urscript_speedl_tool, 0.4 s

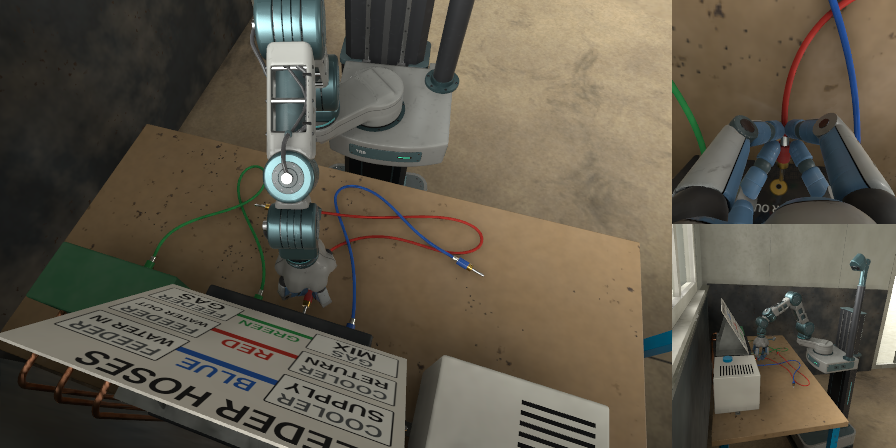R -84 772 267, 0 100 0, 56 0 -83, 14, tips 0 -12 158, 14 0 157, 0 21 157, -19 0 155. Base. Camera 830, -4 88 47, 100 4 0

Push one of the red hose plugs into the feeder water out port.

speedl(in_tool([-0.016, 0.014, -0.001, 0.00, 0.00, 0.09]), a=5)
rq_move(254)
set_thumb([0.000, 0.000, 0.000])
set_index([0.000, 0.000, 0.000])
set_middle([0.000, 0.000, 0.000])
set_ring([0.000, 0.000, 0.000])
set_base([0.000, 0.000, 0.000])
